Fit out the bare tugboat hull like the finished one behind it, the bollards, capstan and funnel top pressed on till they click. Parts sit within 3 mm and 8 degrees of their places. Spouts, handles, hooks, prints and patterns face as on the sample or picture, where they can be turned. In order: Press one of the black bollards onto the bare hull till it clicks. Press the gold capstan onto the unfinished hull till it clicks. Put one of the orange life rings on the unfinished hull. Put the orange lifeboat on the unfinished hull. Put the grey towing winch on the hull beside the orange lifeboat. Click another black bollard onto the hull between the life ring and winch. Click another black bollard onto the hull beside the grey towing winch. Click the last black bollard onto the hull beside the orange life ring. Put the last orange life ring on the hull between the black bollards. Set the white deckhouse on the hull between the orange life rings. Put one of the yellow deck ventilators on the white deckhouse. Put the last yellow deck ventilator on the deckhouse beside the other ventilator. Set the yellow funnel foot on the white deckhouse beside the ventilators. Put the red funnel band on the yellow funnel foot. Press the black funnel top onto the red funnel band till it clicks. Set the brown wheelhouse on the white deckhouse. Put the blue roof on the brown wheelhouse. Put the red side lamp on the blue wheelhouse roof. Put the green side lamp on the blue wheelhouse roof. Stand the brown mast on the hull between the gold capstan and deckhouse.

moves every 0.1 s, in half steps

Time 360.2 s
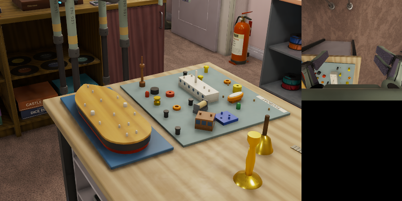C527 R527589650500600500585500553120e517550737

R500500500500500500460
R502506487500496500460
R505514467500490500460
R507526442500484500460
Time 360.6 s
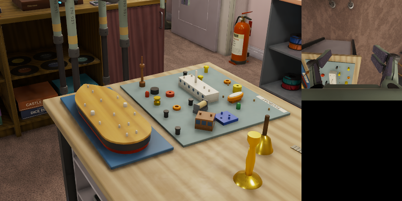C527 R527590647500600500583500555108e519549735

R510534423500478500460
R511540409500474500460
R512544401498470499460e553500411
R512546401498470499460e554516409
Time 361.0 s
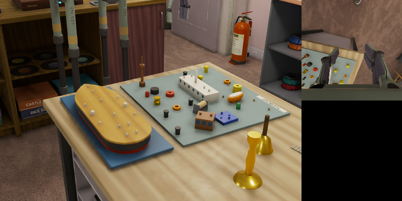C527 R530599627500600500570500571067e528547719

R512548401498470499462e548516405
R511548402498472499500
R512548401498472499500
R513550403498470499500
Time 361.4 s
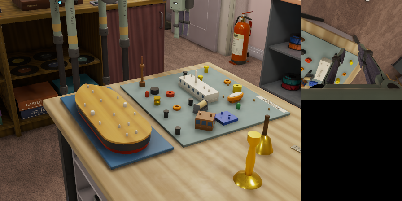C527 R532609607500600501555500584033e537549700

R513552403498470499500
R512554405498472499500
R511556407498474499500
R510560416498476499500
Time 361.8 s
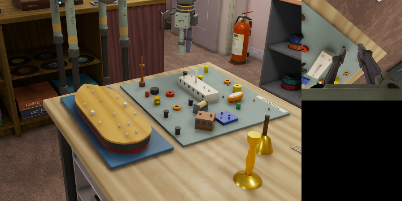C527 R534621588500600501537499593034e540553680

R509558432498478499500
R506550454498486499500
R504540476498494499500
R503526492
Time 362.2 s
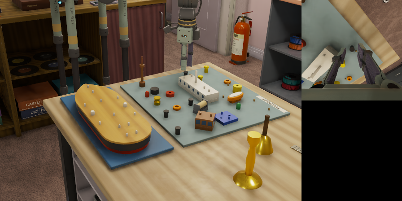C527 R535630580500600501529499596034e541558669

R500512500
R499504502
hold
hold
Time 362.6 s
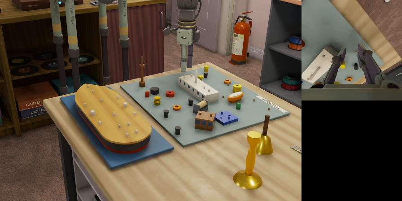C527 R535631580500600500529500596034e541559669

R510496499500494500500
R528490497499488502500
R551486495499480502500
R570484495500474500500
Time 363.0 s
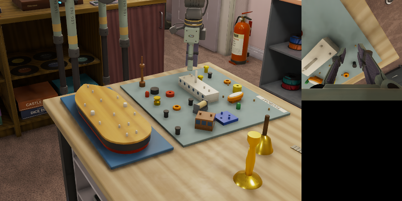C527 R542629579499600500519500598034e541559669

R572488496500472500500
R564496497498476499500
R548510496498482499500
R527520496501490498500
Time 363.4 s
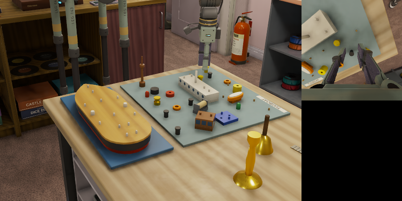C527 R554629578499600499504501600034e541560668

R511518498
hold
R502502501
hold
hold
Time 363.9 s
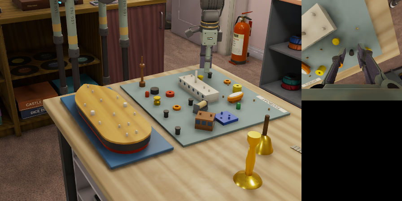C527 R555631578500600500503500600034e541561667

R503496499500494500500
R510490499500488500500
R516488498500484500500
R517492499500484500500
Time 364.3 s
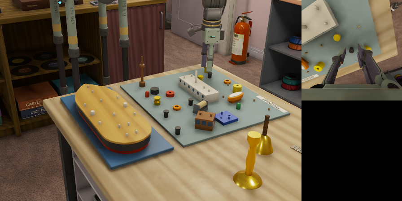C527 R557629578500600500495500600034e541561667

R514500500500486500500
R510510499
R506514499498496499500
hold
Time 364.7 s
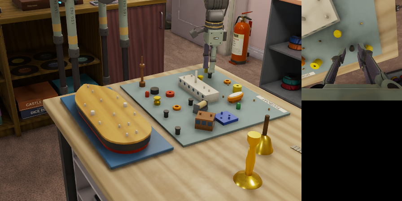C527 R559631578500600500489500599034e541561666

hold
hold
R498512499
R497522501
R497526501
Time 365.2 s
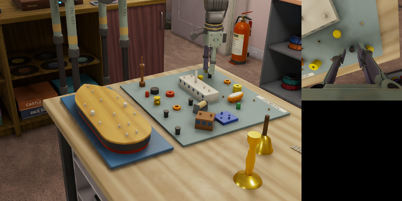C527 R559633578500600499489501599034e542563667

R500520500
hold
hold
R500500500
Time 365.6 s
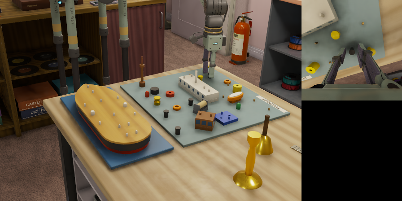C527 R559636578500600499489501599034e542564666

R500500500502500501474
hold
hold
hold
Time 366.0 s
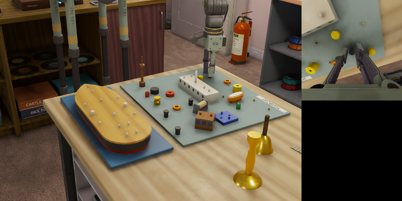C527 R559636578500600500489500599018e542564666

hold
hold
hold
hold
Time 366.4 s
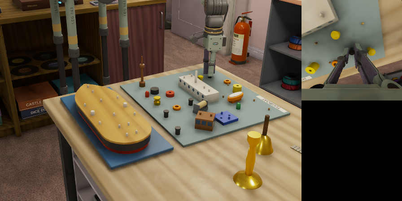C527 R559636578500600500489500599014e542564666

hold
hold
R500490500
R497470498
R484452487
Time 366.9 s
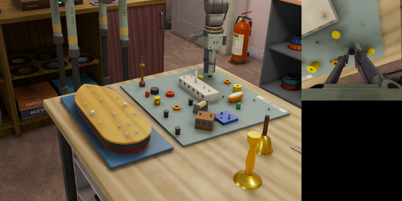C527 R559634578500600500489500599014e542563666

R462444470
R441450452500498500500
R427458440500496500500
R418466435500496500500
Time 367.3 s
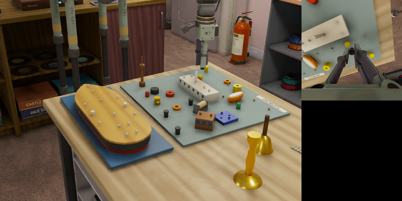C527 R548623569500600500488500599014e539558659

R417470434500496500500
R415476433500496500500
R415482433500496500500
R416484431499496502500
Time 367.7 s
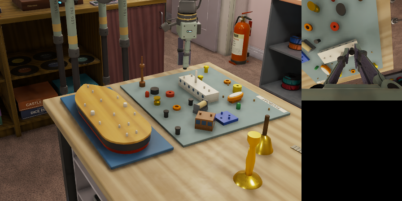C527 R533618557500600500486500599014e534555646

R414484430497496501500e462488430
R414486430498496499500
R412490431500496500500
R413494432500496500500
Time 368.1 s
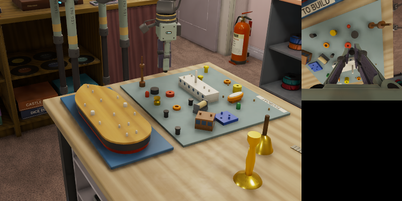C527 R515615543500600500483500598014e525553631

R413496432
R413496429498496499500
R414498430
R413502432499496502500
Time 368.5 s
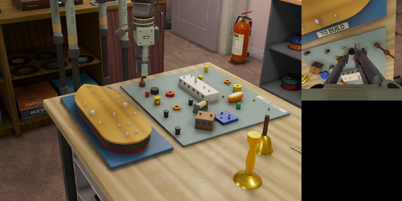C527 R495614527500600500480500598014e512555616

R415506433499496502500
R423514438498496499500
R439520451
R460524467498498499500
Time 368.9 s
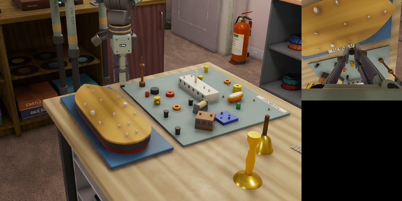C527 R479617515500600500478500597014e497559603

R480526482
R494522494
hold
R500502500
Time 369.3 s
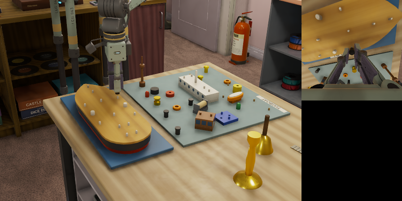C527 R477621513500600500477500597014e494562601

hold
hold
R500504500
R500506500
R501510498
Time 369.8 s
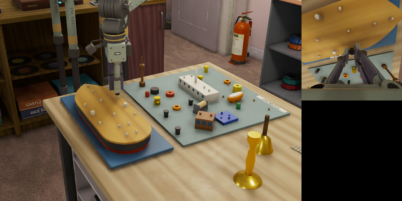C527 R477622513500600500477500597014e494562601

R501512498
R500512500
R500512500
R500510500
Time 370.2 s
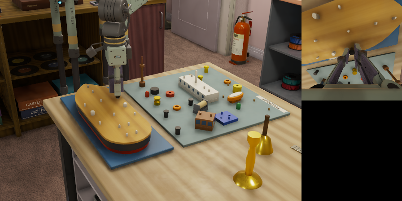C527 R477624513500600500477500597014e495563601

R500512500
R500512500
R500514500
R501518498
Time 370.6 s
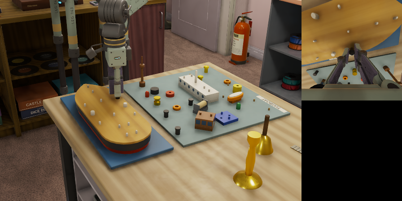C527 R477625513500600499477501597014e495564601

R501522498
R501524498
hold
hold
R500510500
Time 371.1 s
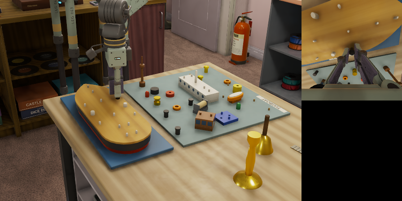C527 R477625513500600499477501597014e495564601

R500500500
R500498500
hold
hold
R500496500500500500514
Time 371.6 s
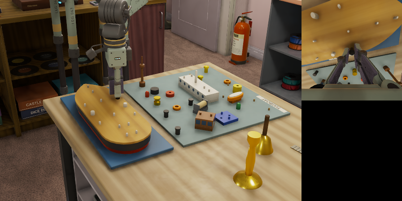C527 R477625513500600500477500597014e495564601

hold
hold
hold
hold
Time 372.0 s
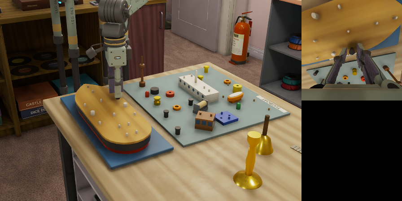C527 R477625512500600500477500597028e495564601

hold
R504492501500498500500
R512474503500496500500
R535466513500488500511
R565472525500476500500
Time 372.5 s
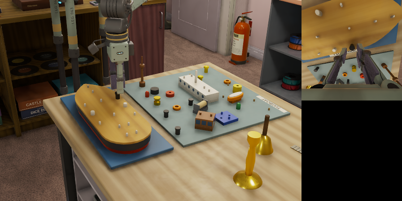C527 R480620513500600500473500596028e496562603

R591492533500468500500
R605508537500462500500
R600526537502464501500
R586542532502468501500
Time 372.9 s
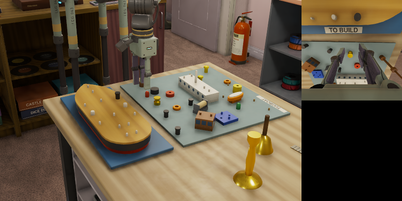C527 R499621521500600500450500587039e508561611

R561548523500478500500
R533544512500488500500
R511532505
R500516500
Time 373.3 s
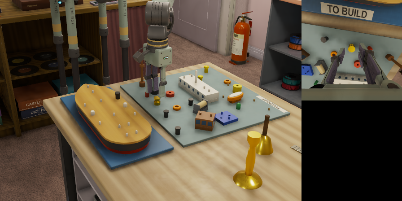C527 R508630524500600500441500581039e513564614

hold
hold
hold
R500510500
R503520499
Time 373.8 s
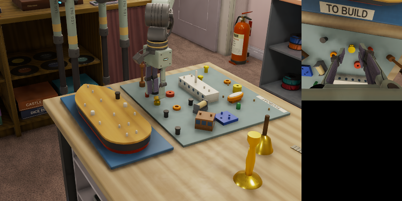C527 R508631524500600500441500581039e513565614

R503528499
R502528501
R500524500
R500516500
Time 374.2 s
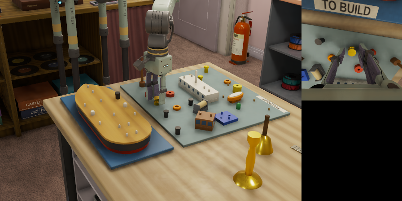C527 R508637524500600500441500581039e514568614

R500508500
hold
hold
R500500500500500500472
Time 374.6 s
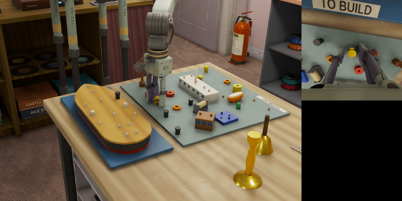C527 R508638524500600500441500581039e514568614

hold
hold
hold
hold
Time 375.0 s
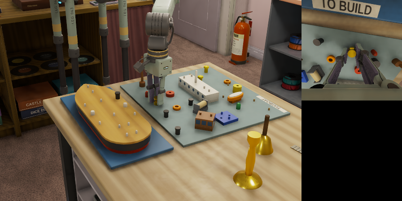C527 R508638524500600500441500581021e514568614

hold
hold
hold
R498498499
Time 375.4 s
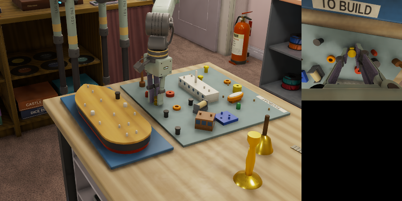C527 R508638524500600500441500581020e514568614

R497482501
R490464501500498500500
R468450505500492500500e495462504
R441448510500488500500
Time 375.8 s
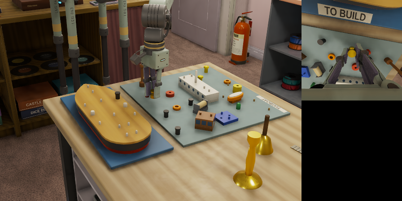C527 R504630524500600500439500579020e514564614

R417452513501484498500
R405458514502482501500
R398464514502480501500
R395468515500480500500
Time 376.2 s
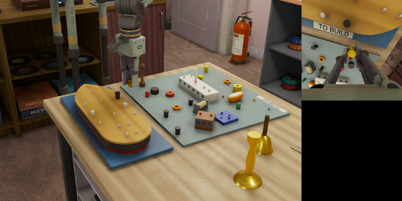C527 R485622527500600500429500570020e511556614

R392474516500480500500
R392478516499480502500
R396486516501480503500
R396492516502480501500
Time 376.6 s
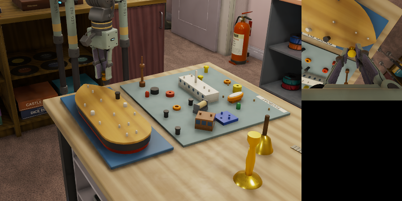C527 R463618531500600500420500559020e505551612

R410504513502482501500
R431516510500486500500
R463524505500492500500
R483528504
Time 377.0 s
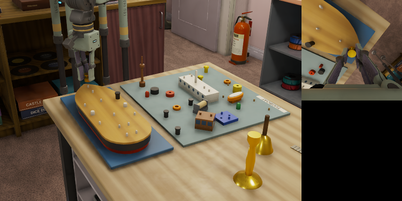C527 R451621533501600500415500552020e500551608

R497520501
hold
hold
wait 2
R500504500
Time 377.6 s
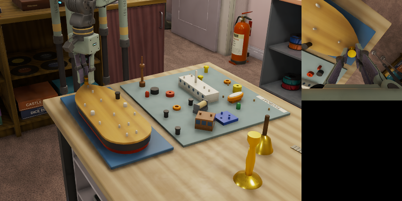C527 R451623533500600500415500552020e500552608

R502508501
R502512501
R501512498
R500512500
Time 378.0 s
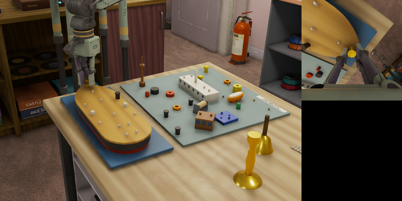C527 R451625533500600500415500553020e500553607

R500512500
R500512500
R500512500
R500514500
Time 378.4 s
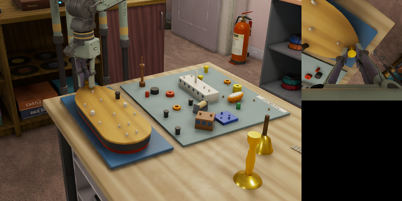C527 R451627533500600500415500552020e500554607

R500518500
R500522500
R500524500
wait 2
R501512498
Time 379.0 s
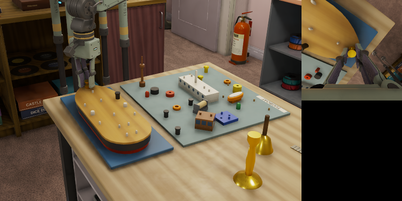C527 R451627533500600500415500552020e500554607

R501502498500500500510
R500500500500500500507
hold
hold
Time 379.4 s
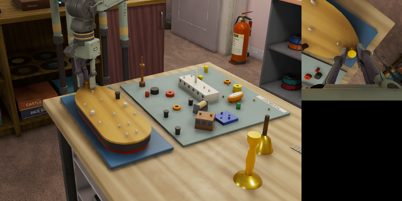C527 R451627533500600500415500552027e501554607

R500498500
R500488500
R500478500
R500470500
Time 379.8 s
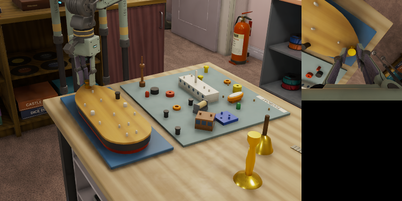C527 R451624533500600500415500552027e500553608

R501474498
R501484498
R500494500
hold
R500500500500500500473
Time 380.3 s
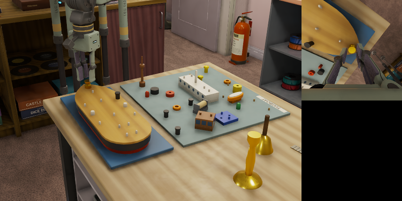C527 R451621533500600500415500552027e500551608

hold
hold
hold
hold
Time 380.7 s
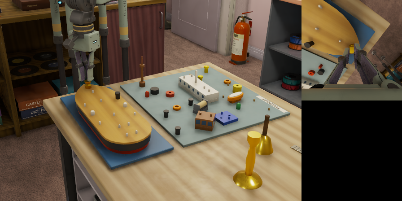C527 R451621533500600500415500552008e500551608

hold
hold
R500506500
R500510500
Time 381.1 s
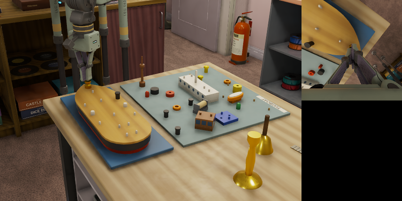C527 R451621533500600500415500552000e500551608

R500514500
R500512500
R500514500
R500520500
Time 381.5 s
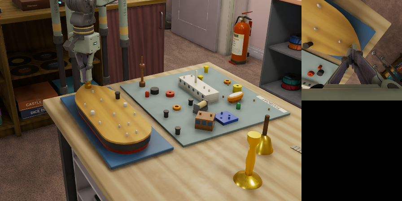C527 R451622533500600500415500552000e500552608

R500526500
R500530500
hold
hold
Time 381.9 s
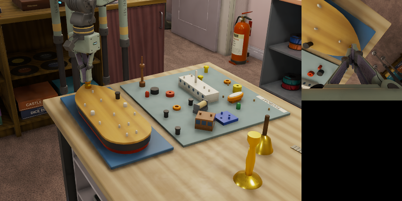C527 R451622533500600499415500552000e500552608

R500506500
R500482500
R508460503
R523442508500498500500e515488514
